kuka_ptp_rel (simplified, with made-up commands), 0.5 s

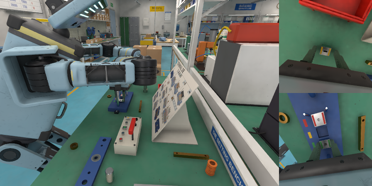R joints 120 18 -100 117 -95 81 39, 380 -24 38, 1 1 -100, 87 -50 0, 32. L joints 119 17 -102 69 -86 78 23, 609 103 24, 0 -1 -100, -47 -88 1, 58. Torso joints 370. Base. Camera 178 -802 449, 35 84 -42, 92 -39 0

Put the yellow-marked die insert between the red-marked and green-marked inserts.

R: PTP_REL {A1 -0.12, A2 0.03, A3 0.09, A4 -0.28, A5 0.39, A6 -0.01, A7 -0.36}
R: GRIP(46.8)
L: GRIP(19.8)
